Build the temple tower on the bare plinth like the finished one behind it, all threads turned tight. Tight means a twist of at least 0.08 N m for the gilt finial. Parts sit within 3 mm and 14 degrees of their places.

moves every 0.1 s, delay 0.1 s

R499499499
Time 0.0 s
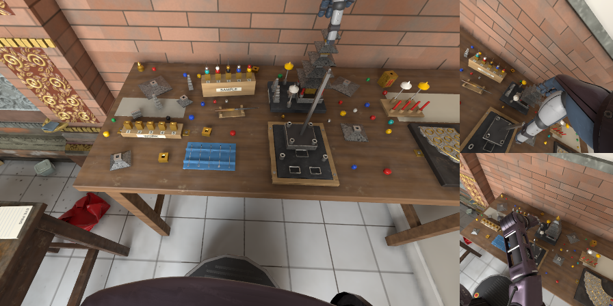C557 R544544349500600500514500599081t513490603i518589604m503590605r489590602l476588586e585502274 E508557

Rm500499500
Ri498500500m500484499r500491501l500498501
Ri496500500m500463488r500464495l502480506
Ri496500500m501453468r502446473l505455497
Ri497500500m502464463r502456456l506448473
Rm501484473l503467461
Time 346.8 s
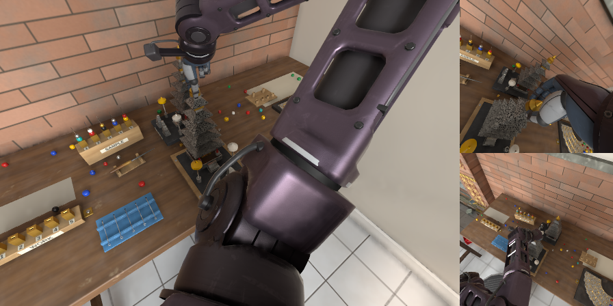C549 R479566358501600499481501598019t513524604i521554605m505555605r492533549l482534544e545498311 E425549

R500499499501558500500e447482513
R500499498501558499500e437475502
R500499498501548500500t499508498i499496499m500496498r500501499
R500499499501534500500i499497499
R500499499500513501500t500503499i500498499m500498499
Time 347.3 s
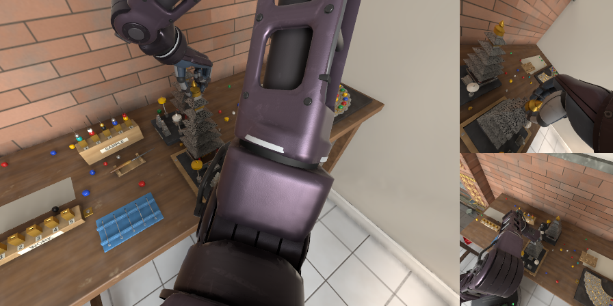C549 R480566358501600500570499572019t513523604i520554605m506555605r491535547l482535543e519491317 E425549

R501499499500494500500t501499500i500501500m500499500r500499501
R501499498500472500500t501497500i500503500m500502500e525502495
R500499499500455500500t501495500i500505500m500504500
R500499499500445500500t499495500i500506500m500508500r500500502l500499502e559523498
R500500499500443500500t499497500m500506500r500501504l500499504e569543506
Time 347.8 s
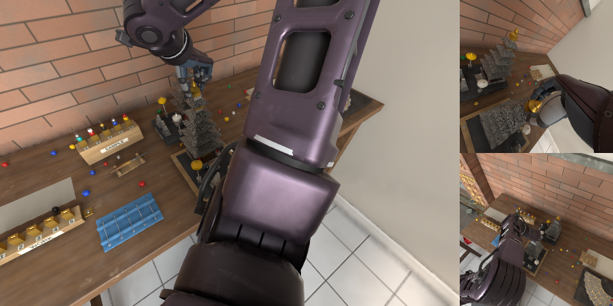C549 R480566358501600500536500593027t514519604i520557605m506558605r492534548l482535543e527492316 E425549

R500500499500443500500m500503500r500500504l500499504e568558509
R499501499499443500500r500499503e556557505
R498500499500442500500i499501500r500499503
R498499499500442500500r500500502l500500501
R499499499501442500500l500500501
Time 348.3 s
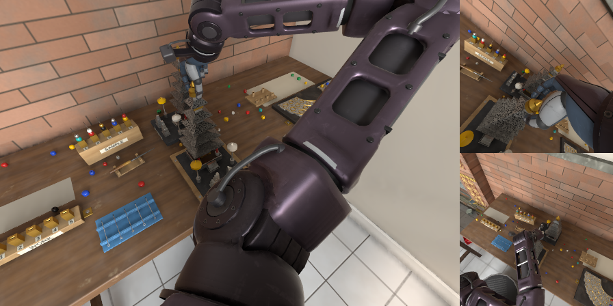C549 R479566358500600499443500582033t513516604i520561605m506562605r492533554l482533547e555515317 E425549

R499499500501441500500r500500501l500500501
R499500500501442500500r500500501l500500501
R499500499500442499500t500502500i500499500m500498500l501499502e485532527
R498500498500441499500t500504500i500496500m500495500e476511526
R498499499500442499500e470493523
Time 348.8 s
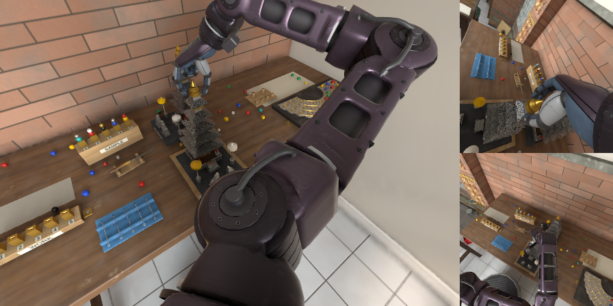C549 R479566358500600500401500486030t513518604i519560605m506560605r492533555l482533550e555535327 E425549

R498499499500452500500t500504500i500496500m500495500e471479516
R499500499500466500500t500503500i500496500m500495500e475470507
R499500499501481500500t500503500i500496500m500497500e484474501
Rt500503500i500496500m500501500
Rt499500500i500501500m500499499
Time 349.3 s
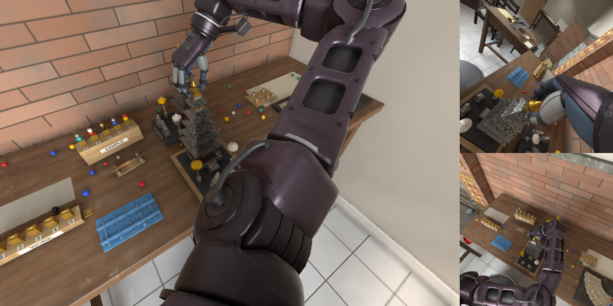C549 R479566358500600500421501438022t513521604i520555605m506556606r492533555l482532550e545525331 E425549

Rt500504499i500499500m500496499l500500499
R500500499500500500500t500505499m500495499r500500498l500500498
Rt500503499
Rt500503499i500498499r500500497l501500498
R499500499500503500500t500505499i500497499
R499500499500510500500i500498499r500500498l500501498
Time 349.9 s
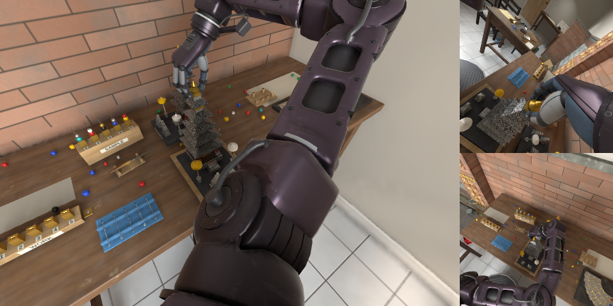C549 R479566358500600500421500439020t513522604i520555605m506555606r492533552l483533547e546525331 E425549

R500499499500521500500r500501498e511487486
R500499499500537500500
R500500499501550499500t501506499m499495498l500501499e526486471
R500500499501557500500t501507499i499497500m499494498r500501498l500501498e525490471
R500500499501559500500e518484471
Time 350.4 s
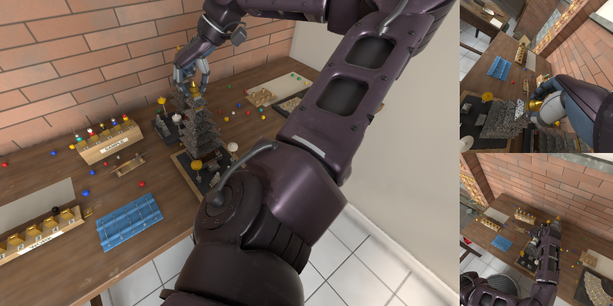C549 R479566358501600500401501489020t513523604i520555605m505556606r492534551l482534546e552519323 E425549

R500499499500559501500i499496499r500501498e501462468
R500499499501556501500r500501498l500501499e479441465
R499500499501549500500l500501499e473449474
R499500498500542500500t499506499e479473489
R500500499500542501500e486490501
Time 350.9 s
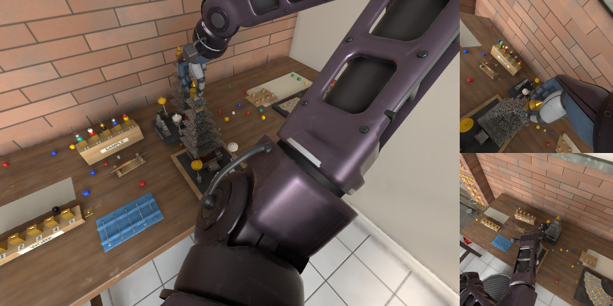C549 R480566358501600500431501573019t513524604i520555605m505556606r492536548l482535543e550500309 E425549

R500500499501548500500e486499514
R499500499501554499500e482507527
R500500500501558500500e469502528
R500499500501559500500
R500499499501559499500e439475506
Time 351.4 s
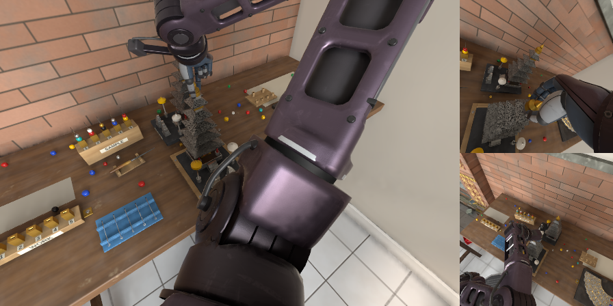C549 R479566358500600499511501599020t514523605i520555605m505555606r492536548l482535543e541499315 E425549

R500500498501554499500t498508498r499501499e440476500
R500499498501542500500
R500499499500525500500t499505499i500498500m500497499
R500499499500503500500t500501500i500499500m500499500r501499500
R500500498500483500500t501498500i500501500m500501500
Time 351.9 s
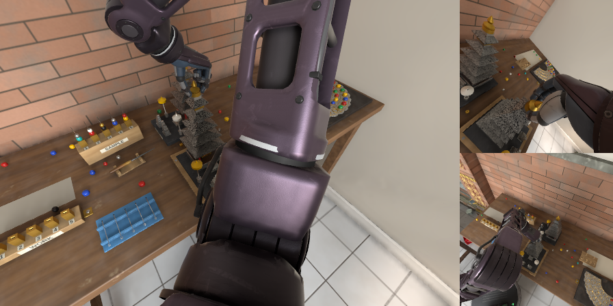C549 R480566358501600500572500569020t513523605i520555605m505555606r491536547l482535543e518491317 E425549

R501500498500462501500t501496500i500504500m500503500
R501500499500449500500t500493500i500506500m500507500r500500501l500500501
R500499499500443500500t500495500i500506500m500506500r500498502l500499503e564531500
R500499499500443500500i500503500m500504499r499499505l501498504e568549506
R499500499500443500500t499500500m500501499r500499504l500499503e564560508
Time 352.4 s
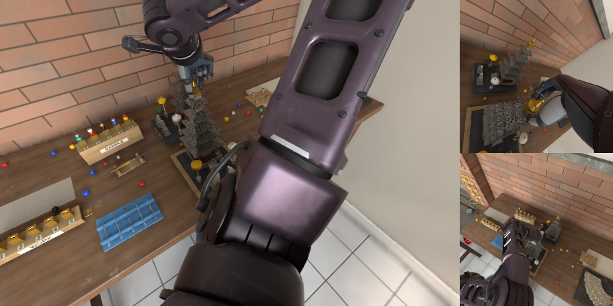C549 R480566358500600500508500600033t513517605i520561605m505562606r492534549l482535545e536496316 E425549

R499500499500442500500l500500502
R498500499500442500500r500500502l500500501e536544499
R499499499500442500500l500500501
R499499499500442500500r500500503l501499502
R499500500501442500500r500500502
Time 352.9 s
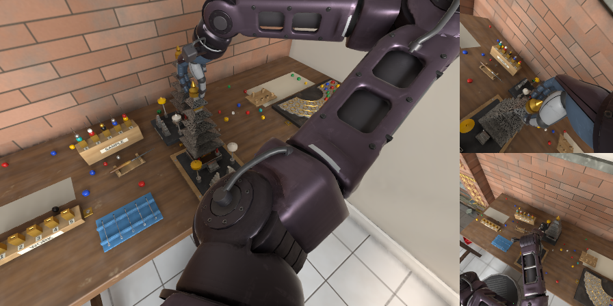C549 R480566358500600499415501553033t512517605i520561605m505562605r492534553l482534548e560526319 E425549

R498500500501442500500r500500502
R498500499501442499500t500506500i500495500m500495500e480520526
R498499499500441499500e472498524
R499499499500446500500t500506500i500495500m500495500e469484520
R499499499500459500500t500506500i500495500m500495500e473475512
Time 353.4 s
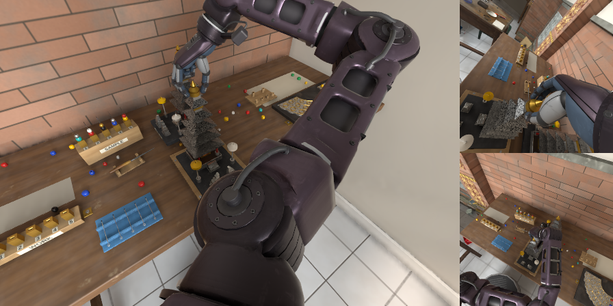C549 R479566358501600500405500467024t513522605i520557605m505558605r492534555l482533550e554534328 E425549

R499500499500476500500t500500499i500495500m500495500e480470503
R499500498501497500500t500502499i500499500m501500500
R499500499501516500500t500507498i499497499m500499499r500500499e507481486
R500500499501537500500t501513497i499497499m500498499r500500497l500500498
R500500499500550500500m500497499e525486472
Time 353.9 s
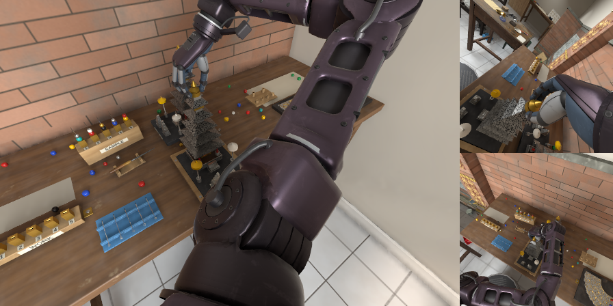C549 R479566358500600500411500455020t512523604i520555606m505556605r492534555l482533550e547523329 E425549

R500499498501557500500t502510498i499496499m500496499e525489470
R499499499501558500500i499495498r500500498l501500498e518485472
R499499499501559500500r500500498e501463468
R499499499501555501500t502508498i499494498r500500498l500500498
R498499498501548501500e474451475
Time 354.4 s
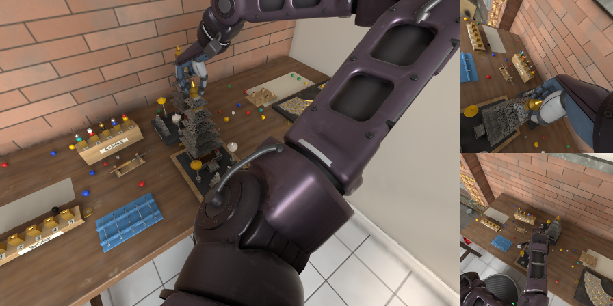C549 R480566358501600500412501548019t513525604i520556605m505556605r492534551l483533546e555512314 E425549

R498500498500542500500m500496498r500500498l500500498e480474490
R499500500500541500500e487492503
R499500500500548500500e486500514
R498499499501554500500r499501498l500501499e482507527
R499499500502558500500e470501528
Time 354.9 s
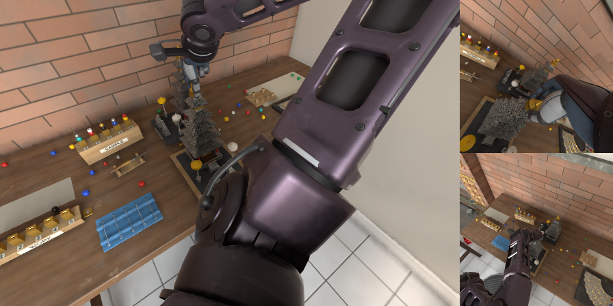C549 R479566358501600499482501598019t512525604i520556605m505556605r492534549l482533544e544499313 E425549

R499499500501558500500
R499499500501559500500e440475506
R499499500500554500500e440476499
R499499499501541500500r500501499l500501499
R499499499500524500500t501507499i500497500m500499500
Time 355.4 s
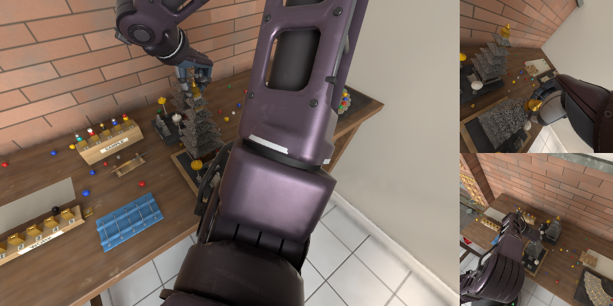C549 R480566358500600500562500578019t512523605i520555605m505555604r491534548l482534544e524492317 E425549

R500499500500503500500t501501500i500499500m500499500r500500501l500500501
R500499500500484500500t501498500i500501500m500501500r500499501l500499501
R500500499500463500500t501496500i500504500m500503500
R500500499500449500500t500494500i500506500m500506500
R501500499500443500500m500507500r500500503l500500502e565531501
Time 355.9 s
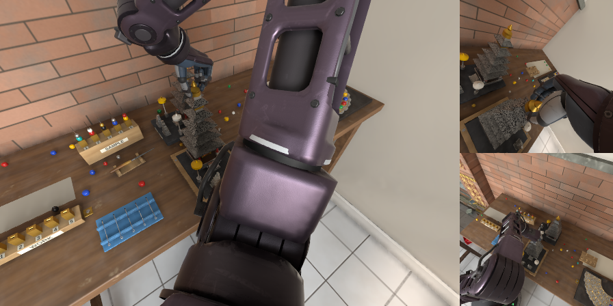C549 R480566358500600500545500589025t513520605i520558605m505557605r492534548l482534544e524492316 E425549

R501499498500443500500t500497500m500504501r500499503l500500503e569549507
R499500499499443500500r500499503l500499502e564560508
R498500499500443500500r500500504l500500501
R498500499500442500500l500500501e535544499
R499499498500442500500r500501503l501500501
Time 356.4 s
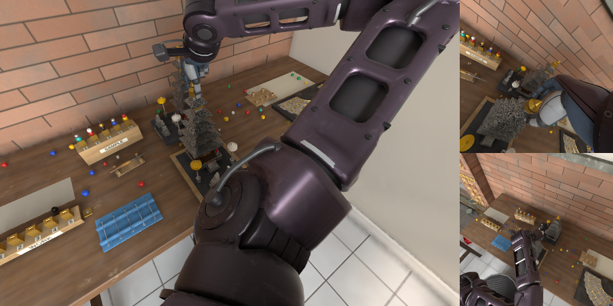C549 R479566358500600499442501581033t512516605i520562605m505562606r492533553l481534547e557517317 E425549

R499499499500443500500r500500502l501500501
R499500500501443500500l500500501
R498500500501442500500t500501500l500500501
R498500499501441499500t500506500i500495500m500494500l500499502e479520527
R498499499500441499500l501499502e472499524
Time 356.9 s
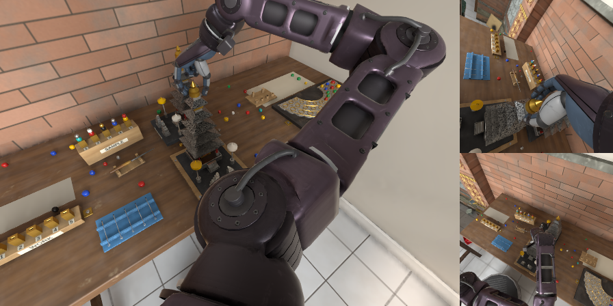C549 R479566358500600500400500507033t512517605i520561605m505562606r492533555l482534548e559534323 E425549

R499499499500445500500t500506500i500495500m500494500e469484520
R499499499500458500500t500506500i500495500e472476513
R499500499501473500500i500495500m500499499e479471504
R499500498501487500500t500500499i500495500
Rt500505498i499498499m500496498
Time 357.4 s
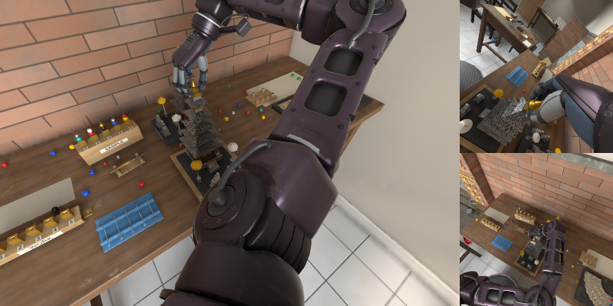C549 R479566358500600500420500440020t513523605i520555606m505556606r492533555l482533550e546527331 E425549

Rt500511497i499497499m500494499r500500498l500500498e498497500
Rt501513497
Rr500500497l501500498
Ri499496499m500495498l501500498
R499500500500506500500t501517495i499494498m499492497r500500498
R499500500500514500500t501520493i499492497m499490496r500500498l500500498
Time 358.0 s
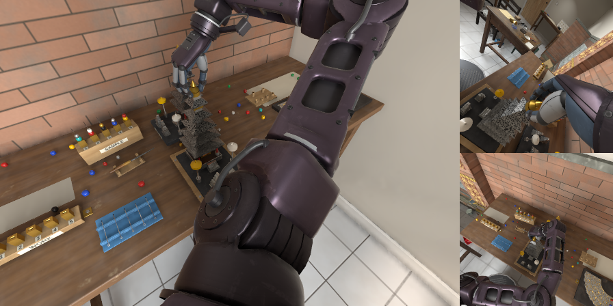C549 R479566358500600500421500438019t513524605i520554605m506555606r492533553l483533547e545524331 E425549

R499500499500527500500r500500498l500500498
R498500499500537500500i499491497r500500498e519486478
R499499500500538500500r500500498l500501498e520493480
R499499500500530500500e515498486
R498500500500518500500
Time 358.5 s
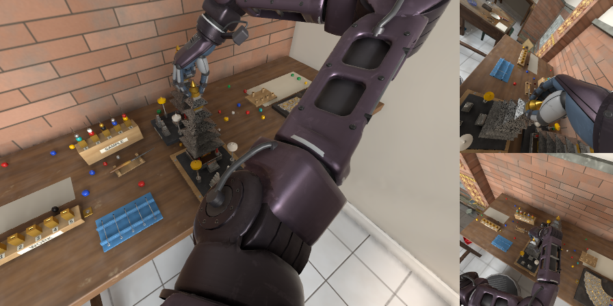C549 R479566358500600500402500479017t513525604i520554605m505555605r492533550l482533545e552519324 E425549

Ri498492498r500501499l500501499
hold
hold
R499499500501508500500e504502497
R499500500501518500500t500519494m500490496r500501499
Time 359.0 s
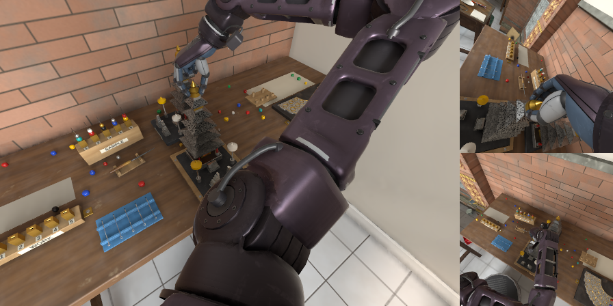C549 R479566358500600500400500495017t513525604i520554605m505555605r492534548l482534543e554519321 E425549

R499500500500531500500e506486484
R499500500500538499500e503480482
R499500500500535500500e501484486
R499500500500527500500i499491497m500489496r499501499l500501500e499489491
R499500500500515500500
